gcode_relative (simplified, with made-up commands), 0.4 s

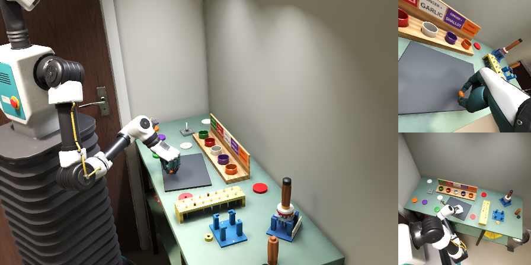R 259 -377 40, 0 0 -100, 34 -94 0, 4, tips 15 31 124, 16 57 125, 6 44 67, -10 40 60, -21 40 54. Base. Camera -712 -1261 873, 71 54 -46, 58 -81 -6

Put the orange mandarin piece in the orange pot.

G91 G1 X46.0 Y-67.7 Z21.3 A0.2 B-0.1 C-6.6 S0.0
M100 (middle) 0.1 0.2 -3.7
M100 (ring) 0.1 0.8 -1.4
M100 (little) -0.6 1.2 -2.2
